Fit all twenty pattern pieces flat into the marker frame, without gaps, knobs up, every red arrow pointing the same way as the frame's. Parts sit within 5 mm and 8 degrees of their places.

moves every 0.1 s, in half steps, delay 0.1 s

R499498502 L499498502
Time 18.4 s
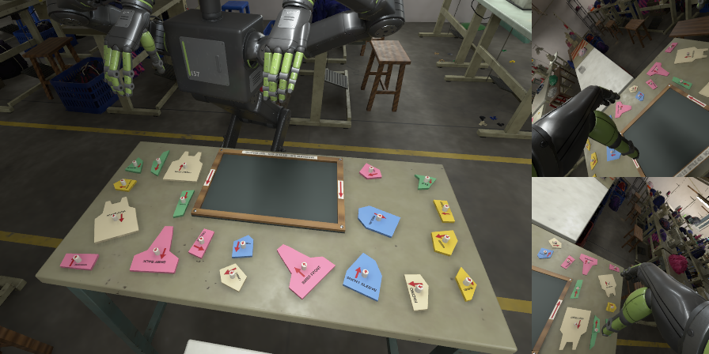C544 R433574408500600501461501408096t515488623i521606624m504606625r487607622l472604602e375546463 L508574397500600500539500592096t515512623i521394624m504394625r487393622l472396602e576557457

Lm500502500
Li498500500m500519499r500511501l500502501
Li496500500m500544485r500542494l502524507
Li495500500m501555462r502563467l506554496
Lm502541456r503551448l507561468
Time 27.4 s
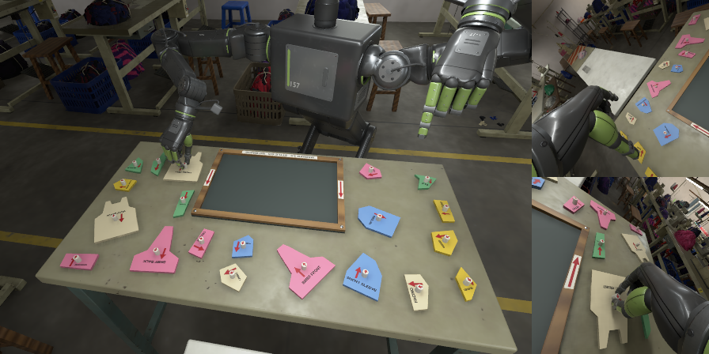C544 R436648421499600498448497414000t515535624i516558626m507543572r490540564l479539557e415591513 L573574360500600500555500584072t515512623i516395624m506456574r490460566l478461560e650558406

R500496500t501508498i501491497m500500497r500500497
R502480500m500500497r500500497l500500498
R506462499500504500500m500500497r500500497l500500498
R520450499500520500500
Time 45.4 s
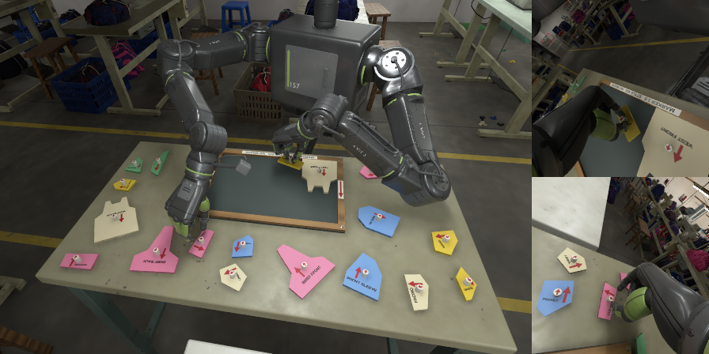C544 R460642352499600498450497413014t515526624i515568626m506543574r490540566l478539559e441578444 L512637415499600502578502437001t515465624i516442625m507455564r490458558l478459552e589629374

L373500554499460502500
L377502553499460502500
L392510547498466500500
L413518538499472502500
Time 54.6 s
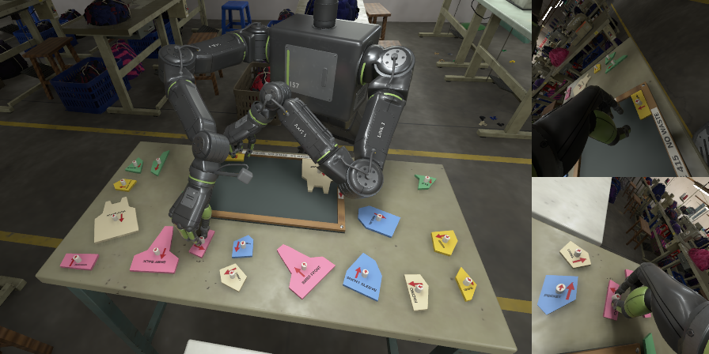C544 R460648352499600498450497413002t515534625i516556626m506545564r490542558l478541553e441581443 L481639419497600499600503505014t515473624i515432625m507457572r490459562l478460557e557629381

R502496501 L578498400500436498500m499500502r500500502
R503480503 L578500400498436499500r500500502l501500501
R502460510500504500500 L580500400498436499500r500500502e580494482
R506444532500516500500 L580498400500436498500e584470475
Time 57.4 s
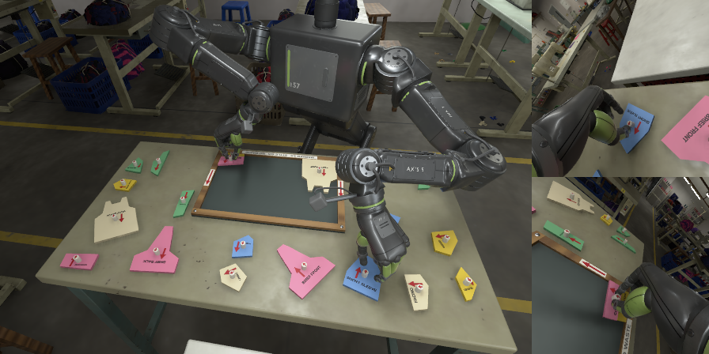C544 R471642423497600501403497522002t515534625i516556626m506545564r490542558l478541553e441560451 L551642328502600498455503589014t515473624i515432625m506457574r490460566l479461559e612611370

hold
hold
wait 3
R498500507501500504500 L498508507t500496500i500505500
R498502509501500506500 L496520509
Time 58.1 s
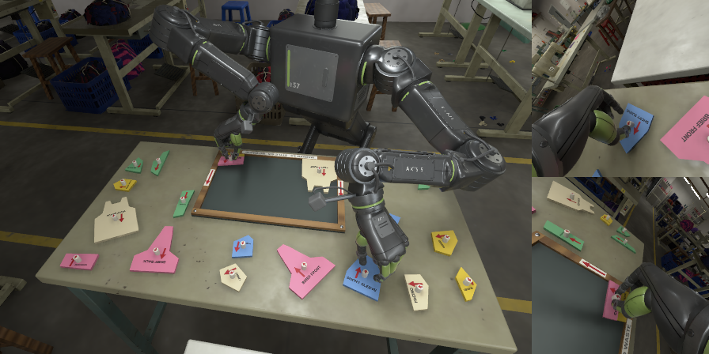C544 R471642424497600501403497522002t515534625i516556626m506545564r490542558l478541553e441560451 L551642328502600498455503589014t515473624i515432625m506457574r490460566l479461559e612611370

R500504506 L498524507i500505500
R499506504 L499520504t499497500i500506500
R499508504 L499512502t499497500i500506500
R499510504 L499504502t500497500i501506500
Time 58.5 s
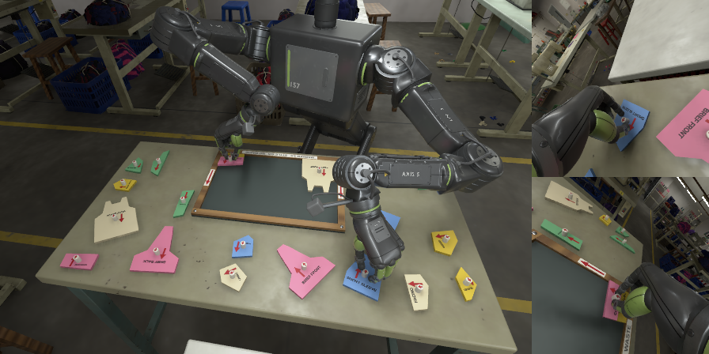C544 R471644424495600501403494522002t515534625i516556626m506545564r490542558l478541553e441561450 L550648329502600498455503589006t515469624i515439626m506457574r490460566l479461559e612613371

R499510504 Lt500496500i501506500
R499510504 Lt500496500i501506500
R499506504 Lt500498499i500504498m500500499
R499502504 Lt501494498i501508497m501500497r500500497l500500498
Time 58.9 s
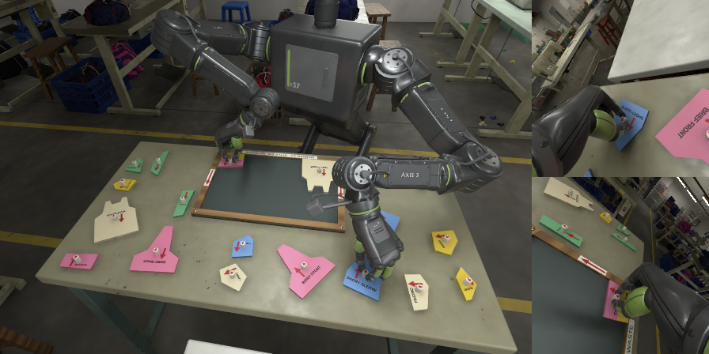C544 R471646425495600502403494522002t515534625i516556626m506545564r490542558l478541553e441562449 L550648329502600498455503589002t515467625i516443627m506457574r490460566l479461559e612613371

hold
Lt501491498i501508498m500500497r500500497l500500497
Lm500500497r500500497
Lm500500497l501499498
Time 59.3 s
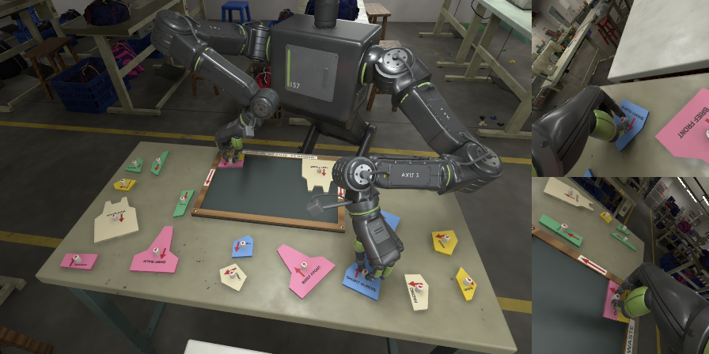C544 R471646425495600501403495522002t515534625i516555626m506545564r490542558l478541553e441562449 L550648329502600498455503589001t515467624i516444626m506457571r490460563l479460557e612613371

Rt500507498i501493498 L499494502t501492498m500500497r500500497l501499498
R499500502t500502499i500498499 L499480502
Rt500499500i500501500 L496462507500504500500m500500497r500499497l500500498
Rt500497500i500503500 L485448524500520500500
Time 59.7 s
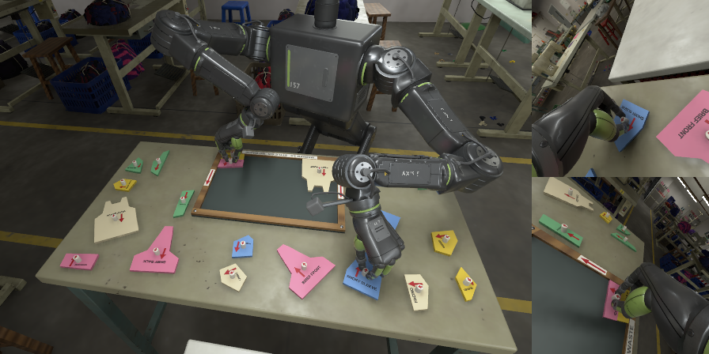C544 R471646425495600501403494522002t515533625i516556626m506545564r490542558l478541553e441562449 L550646329502600498455503589001t515466624i516444626m506457568r490460560l479460554e612613371

R499496502500500498500t500495500i499505500 L474444544500536500500
R499480502t500489500i499514499m500500502r500498503l500500502 L460460563500552502500m500499498r500499499l500499499
R495462497500498500500t500492500i499511499m500497505r500497504l500500503 L449482578500564502500e517492504
R479462474500488500500t500498500i499506500m500499504r500499506l500499503 L447496585500570500500e516494504
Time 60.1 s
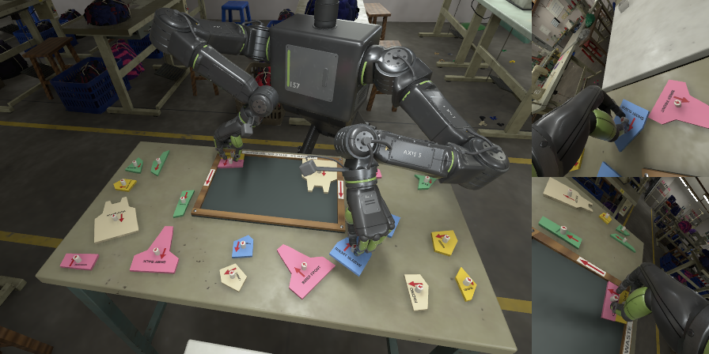C544 R470644425496600501403495522014t515525625i515565626m506545565r490541559l478541554e441561450 L543637339500600498485502599001t515466624i516444626m506456565r490459558l478459553e613610370

R461472450500476500500l500500503 L446498583500570500500
R440484424500464500500t500503500i500499500m500500502r500501503 L445498584502570500500
R425494405498456499500m500500502r500500502l500500502 L445498586502572501500
R419502398498452499500m500500502r500500502 L445498586502572501500
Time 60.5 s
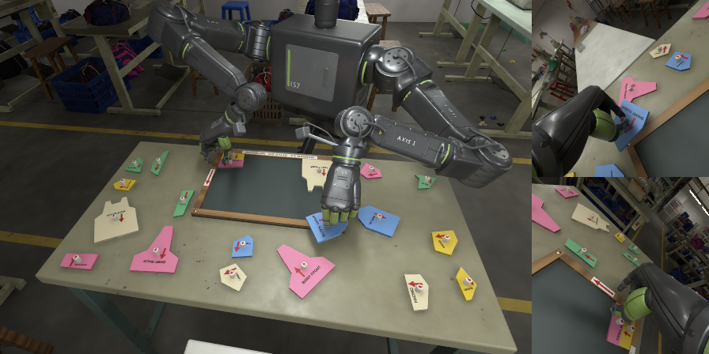C544 R461639411496600501400496502015t515526625i515568626m506543569r490541564l478541557e438558455 L532636358500600497537502593002t515466624i516444626m506455564r490458558l478459553e615609371

R422508402498452500500m500500502e483512515 L445498584500570502500
R431510412498458500500m500500502l501500501 L445500586500570502500
R443510430498466500500m500500502 L447500585502570501500
R464508455498478500500m500500502l500499501 L446498583502572501500
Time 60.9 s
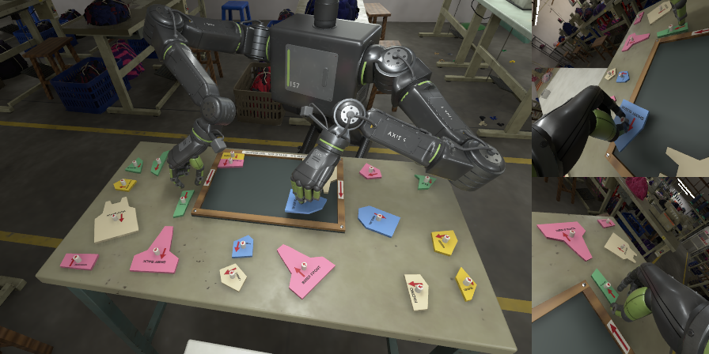C544 R446641391498600500405498470014t515526625i515568626m506543571r490541566l478540559e434561458 L520637376498600498579502561002t515466624i516444626m506455564r490458558l478459553e612611370

R482504478498488500500m500500502l500499501 L445496584502572501500e456504488
R494500493m500501502 L445498584502570501500e445502487
L445498586502570501500e436508489
R500498502 L445498586500572502500
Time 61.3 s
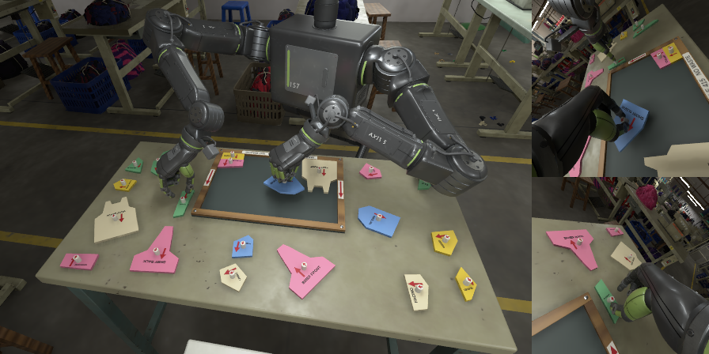C544 R442642386498600499408498462014t515526625i515568626m507543574r490541566l478539560e433564458 L508637394498600500599502512002t515466624i516444626m506455564r490458558l478459553e602612368

L445498584500572502500
L445498584502570500500
L448498581502568500500
L454506573502560501500
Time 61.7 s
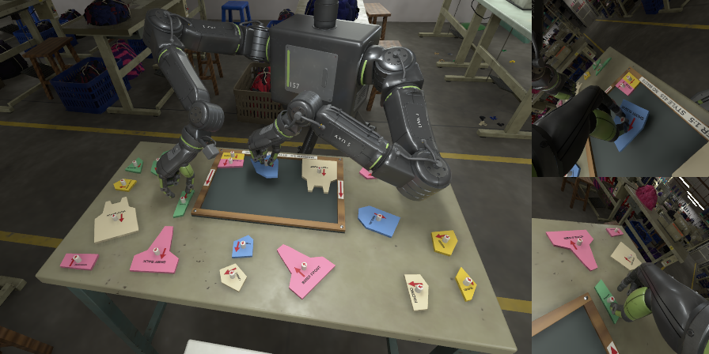C544 R442642386498600499408497462014t515526625i515568626m507544574r490541566l478539560e433564458 L496637412499600501591502459002t515466624i516444626m506455564r490458558l478459553e584614367

L463516559500548502500
L479524538500532502500
L490524519500516502500
L498516507500506500500
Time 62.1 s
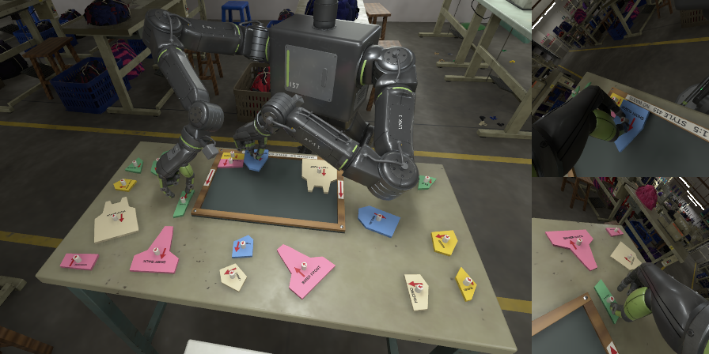C544 R442642386498600499408497462014t515526625i515568626m507544574r490541566l478539560e433564458 L489641423498600502574502433002t515466624i516444626m506455564r490458558l478459553e569617370

hold
hold
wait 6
R504498501 L502500501
hold
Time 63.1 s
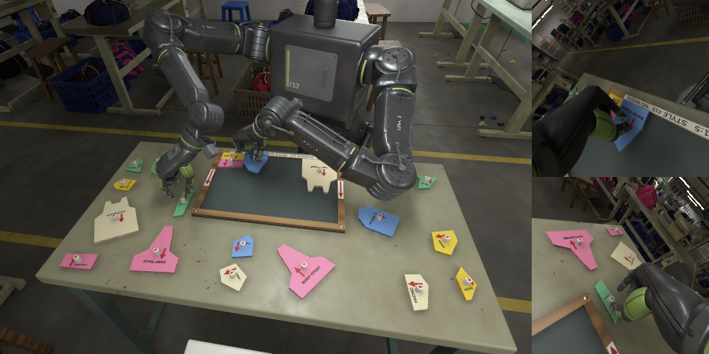C544 R442642386498600499408497462014t515526625i515568626m507544574r490541566l478539560e433564458 L489642423499600502573502432002t515466624i516444626m506455564r490458558l478459553e569618370

hold
L502498500
hold
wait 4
R500508500t500506500i500494500 L502502500501500504500
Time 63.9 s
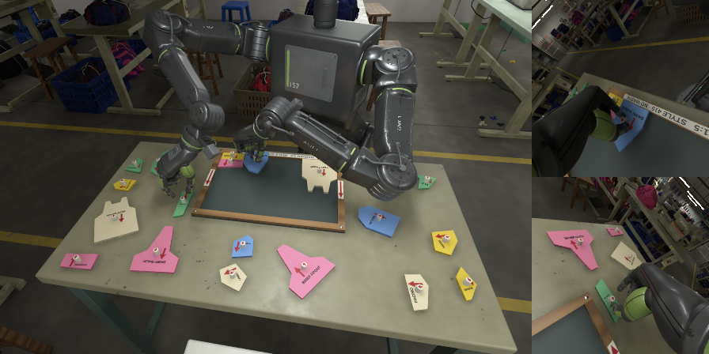C544 R442642386498600499408497462014t515526625i515568626m507544574r490541566l478539560e433564458 L489642423499600502573502432002t515466624i516444626m506455564r490458558l478459553e569618370

R500520500 L502506500502500508500
R502526501t500506500i500494500 L500508500
R502522501t500505500i501494500 L500508502
R500514502t500505500i501494500 L501510504
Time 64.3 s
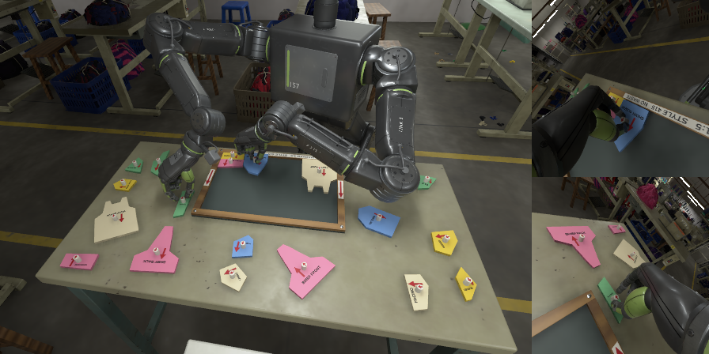C544 R442647386498600499408497462005t515532625i515562626m507544574r490541566l478539560e433566457 L489644423495600503573505432002t515466624i516444626m506455564r490458558l478459553e571620370

Rt500505500i501494500 L499508504
Rt500502499i500497499 L499504504
Rt501506498i501494498m500500499r500500499l500500499 L499502504
Rt500508497i501492497m500500497r500500497l501500497 L499500502
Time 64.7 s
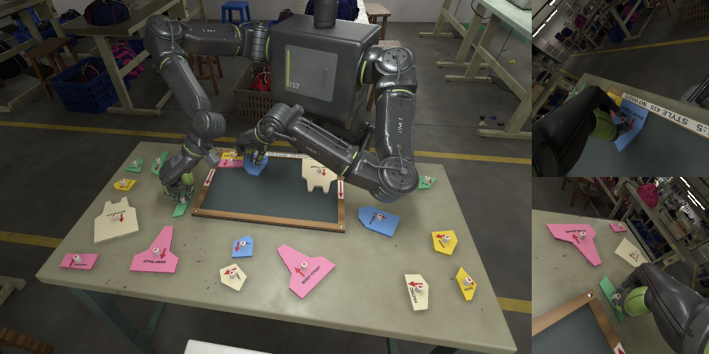C544 R442648386498600499408497462002t515534625i516558626m506544574r490541566l478539560e433567457 L489646423495600503573505432002t515466624i516444626m506455564r490458558l478459553e571621371

hold
Rt500508498m500500497r500500497
Rt501508498m500500497r500500497l500500498
Rm500500497l500500498
Rm500500497r500500497l500500498
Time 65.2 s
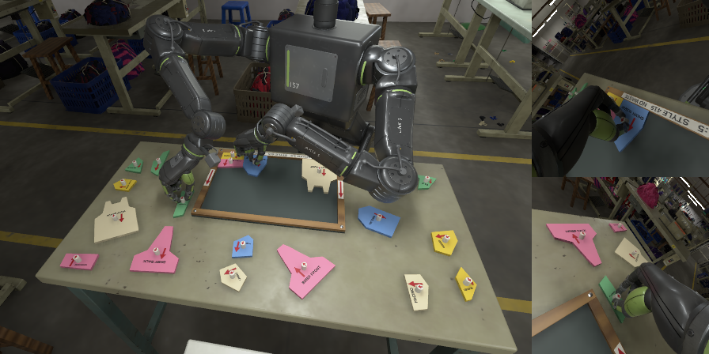C544 R442648386498600499408497462001t515535625i516558626m507544570r490540562l479539556e433567457 L488646424495600503573505432002t515466624i516444626m506455564r490458558l478459553e571621371

Rm500500497r500500497l500501498 L500500502t501494499i501506498
Lt500498499i500502499
Rm500500497r499501498l500501498 Lt500501500i500499500
Lt500503500i500497500
L500496500498498499500t500505500i499495500
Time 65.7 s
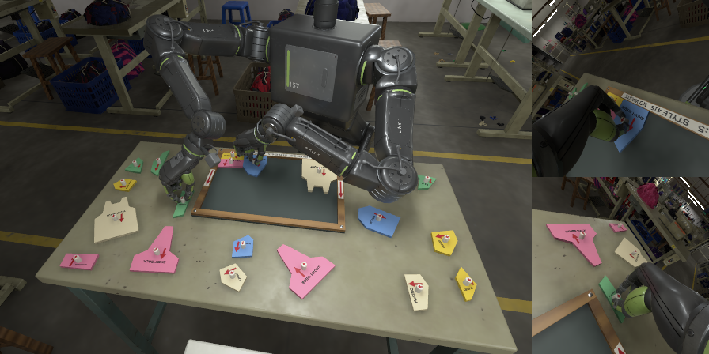C544 R442648386498600499408497462001t515535625i516558626m507544566r490541558l479540553e433567457 L488646424495600503573505432003t515467624i516443626m506455564r490458558l478459553e571621371

Rr500502499l500501499 L502480500t500511500i499487499m500500502r500500503l500502502
L500462494500500500500t500507500i499490500m500503504r500500504l500501504
L499462469t500502500m500503505r500501503
R502496501 L497472439i500499500m500502504r500500502l500500503
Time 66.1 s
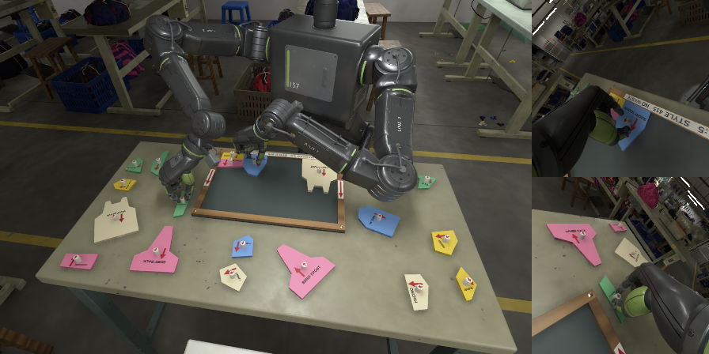C544 R442648386498600499408497462001t515535625i516558626m507544565r490542557l478541552e433567457 L488642423496600502574504432016t515476624i515433626m506456566r490458560l478460554e570619370

R502480501 L498484408r500500502
R508462506 L495492388t500499500m500500502r500500503l500500502
R524448523500502500500 L494496378i500501500m500500502
R544446545500506500500 L494496376500500498500r500500502
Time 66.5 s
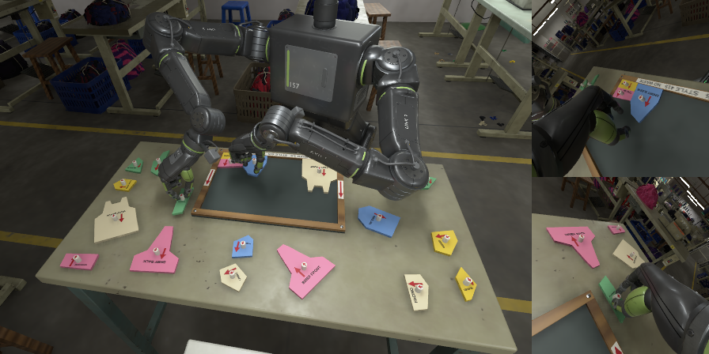C544 R443644386498600499408497462001t515535625i516558626m507544565r490543557l478541552e432565458 L487639404496600502574504432014t515474624i515432626m507458570r490459563l478460558e574615368

R563460565500508500500 L494496378m500499502l501501501
R575484578500510500500e509472504 L494500378r500501502l501501501e488476495
R572504575500508500500e513482493 L494504378r500501501e479474497
R561516561502506500500e513496485 L493508380m500499501e465474500
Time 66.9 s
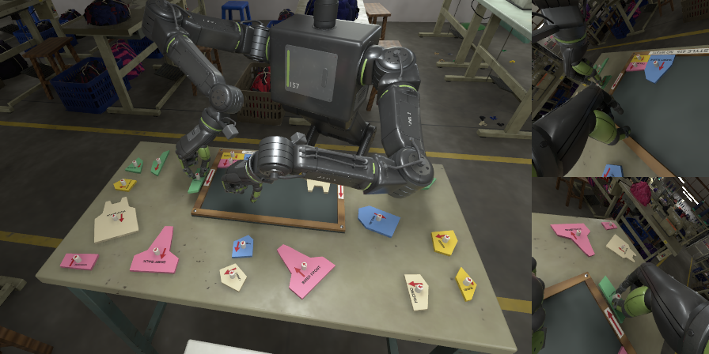C544 R455636399497600498406497467001t515535625i516558626m507544565r490543557l478541552e433558461 L486639377497600502574503432014t515474624i515432626m507458572r490459565l479461559e574611367

R541526541501506498500e506508484 L492510395
R520528522 L496510417m500499501
R506518509 L497508447
R503506503 L498504476
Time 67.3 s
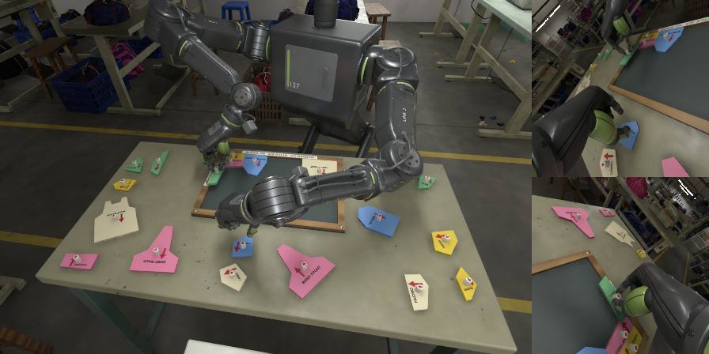C544 R463641408498600499404497471001t515535625i516558626m507544565r490543557l478541552e435558458 L484642353498600503573503432014t515474624i515432626m507457573r490460566l479461559e566606367

L500500492
hold
hold
hold
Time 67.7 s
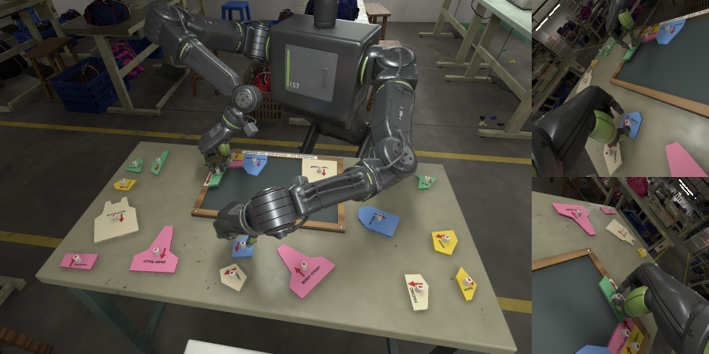C544 R464642408498600499404498471001t515535625i516558626m507544565r490543557l478541552e435559457 L484642350498600502573503432015t515474624i515432626m507457574r490460566l479461559e564605367

hold
R501504504500502502500 L498508500t500495500i500506500
R500510506 L498520500
R500512506500502502500 L498526500t500495500i500506500
R501512504 L500522500t500495500i501507500
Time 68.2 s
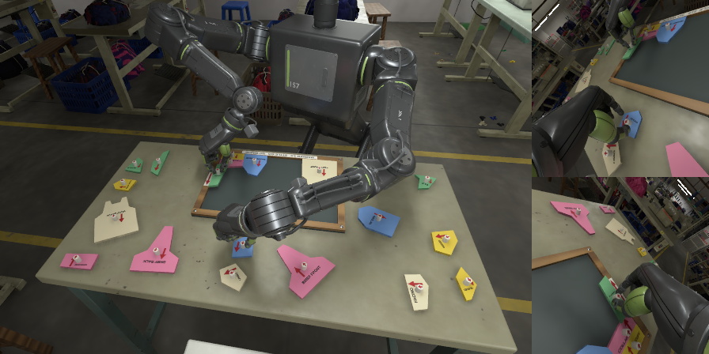C544 R464644409497600499404497472001t515535625i516558626m507544565r490543557l478541552e436560456 L484645350498600502573502432009t515471624i515437626m507457574r490460566l479461559e563606368

R500510502 L500514502t500496500i501506500
R499508502 L501504504500500500500t500495500i501507500
R497504503 Lt500499500i500503500
R499502502 L500498502t501495499i501506498
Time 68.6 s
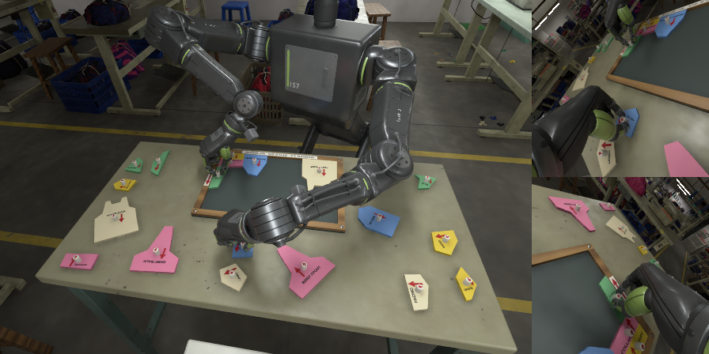C544 R463646409496600500404496472001t515535625i516558626m507544565r490543557l478541552e436561455 L483648349498600502574503432002t515467625i516442626m507457574r490460566l479461559e563608368

Lt501492497i501508496m500500497r500500497l500500497
R500500502
Lt501490497i502509497m500500497r500500497l501500497
Lt501491498m500500497r500500497l501499498
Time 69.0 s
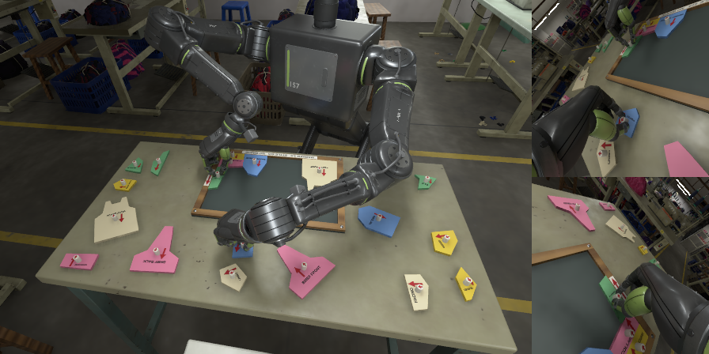C544 R463646409496600499404496472001t515535625i516558626m507544565r490543557l478541552e436562456 L483648349498600502574502432001t515466624i516444625m507457572r490460563l479461557e563608368

Lm500500497l501499498
Li501510497m500500497r500500497l500500498
Lm500500497l500500498
hold
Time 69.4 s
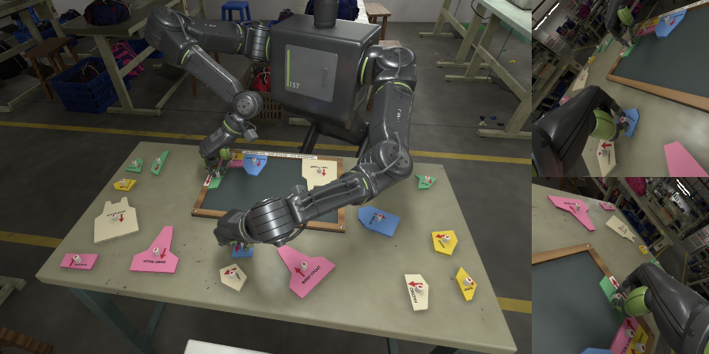C544 R463646409496600499404496472001t515535625i516558626m507544565r490543557l478541552e436562456 L483648349498600502574503432001t515466625i517444626m507456568r491460561l479460555e563608368

Lm500499498r499499498l500499499
hold
hold
Rt501504499i501496499 L501478504
Rt500499500i500499500 L504458507m500500499r500498499l500499499
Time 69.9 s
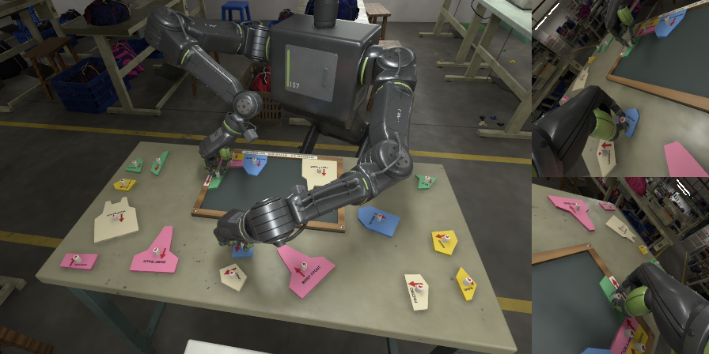C544 R463646409496600499404496472001t515535625i516558626m507544565r490543557l478541552e436562456 L483648349498600502573502432001t515466625i516444626m507455565r490459558l479459553e563608368

Rt500498500i500502500 L515446521
R500496502500500498500t500496500i499504500 L528446538
R500478502t500491500i499510500m500500502r500500502l500500501 L541460556e561504487
R493460498500498500500t500492500i499509500m500501504r500498503l501498503 L550482568e572514490
